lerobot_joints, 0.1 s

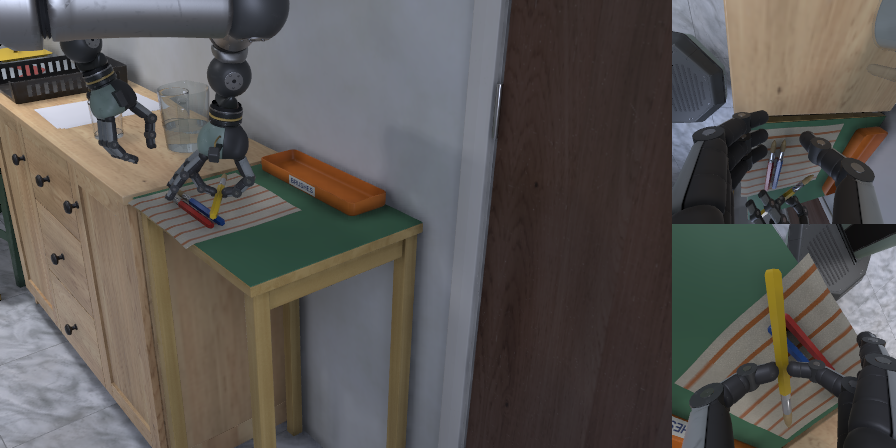R joints 87 18 -106 92 -69 5 19, 486 -34 48, -11 11 -99, -80 58 15, 7, tips 0 -15 129, 23 86 141, 0 10 131, -23 91 138. L joints 101 56 -124 134 -52 -27 -18, 434 203 85, 31 -16 -94, 95 9 30, 36, tips 0 27 145, 23 -26 146, 0 -26 146, -23 -26 147. Torso joints 749. Base. Camera -82 -1157 589, 54 72 -44, 80 -60 0
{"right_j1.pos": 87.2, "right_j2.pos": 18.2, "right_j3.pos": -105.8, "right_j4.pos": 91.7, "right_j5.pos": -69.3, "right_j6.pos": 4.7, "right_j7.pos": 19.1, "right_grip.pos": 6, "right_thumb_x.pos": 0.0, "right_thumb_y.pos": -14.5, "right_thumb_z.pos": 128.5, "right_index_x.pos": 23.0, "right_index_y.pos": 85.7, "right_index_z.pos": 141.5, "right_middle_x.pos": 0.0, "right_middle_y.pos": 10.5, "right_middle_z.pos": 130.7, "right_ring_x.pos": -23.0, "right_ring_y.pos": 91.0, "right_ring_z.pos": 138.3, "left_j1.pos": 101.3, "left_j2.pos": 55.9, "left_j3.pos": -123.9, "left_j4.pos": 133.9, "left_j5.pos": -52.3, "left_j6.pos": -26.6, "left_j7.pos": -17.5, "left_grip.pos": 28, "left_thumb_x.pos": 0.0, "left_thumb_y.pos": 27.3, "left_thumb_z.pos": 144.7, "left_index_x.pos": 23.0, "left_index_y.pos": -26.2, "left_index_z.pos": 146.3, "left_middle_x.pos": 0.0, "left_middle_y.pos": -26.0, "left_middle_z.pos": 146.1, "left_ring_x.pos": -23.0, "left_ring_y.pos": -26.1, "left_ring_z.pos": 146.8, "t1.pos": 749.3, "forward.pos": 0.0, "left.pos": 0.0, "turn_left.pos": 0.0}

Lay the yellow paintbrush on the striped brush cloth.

{"right_j1.pos": 88.4, "right_j2.pos": 13.0, "right_j3.pos": -107.5, "right_j4.pos": 90.3, "right_j5.pos": -70.0, "right_j6.pos": 5.8, "right_j7.pos": 8.9, "right_grip.pos": 0, "right_thumb_x.pos": 0.0, "right_thumb_y.pos": -11.7, "right_thumb_z.pos": 127.3, "right_index_x.pos": 23.0, "right_index_y.pos": 84.8, "right_index_z.pos": 141.5, "right_middle_x.pos": 0.0, "right_middle_y.pos": 5.0, "right_middle_z.pos": 127.8, "right_ring_x.pos": -23.0, "right_ring_y.pos": 88.2, "right_ring_z.pos": 139.9, "left_j1.pos": 101.3, "left_j2.pos": 55.9, "left_j3.pos": -123.9, "left_j4.pos": 133.9, "left_j5.pos": -52.3, "left_j6.pos": -26.6, "left_j7.pos": -17.6, "left_grip.pos": 29, "left_thumb_x.pos": 0.0, "left_thumb_y.pos": 27.7, "left_thumb_z.pos": 144.8, "left_index_x.pos": 23.0, "left_index_y.pos": -26.1, "left_index_z.pos": 146.4, "left_middle_x.pos": 0.0, "left_middle_y.pos": -26.3, "left_middle_z.pos": 146.2, "left_ring_x.pos": -23.0, "left_ring_y.pos": -26.0, "left_ring_z.pos": 146.8, "t1.pos": 749.3, "forward.pos": 0.0, "left.pos": 0.1, "turn_left.pos": 0.0}
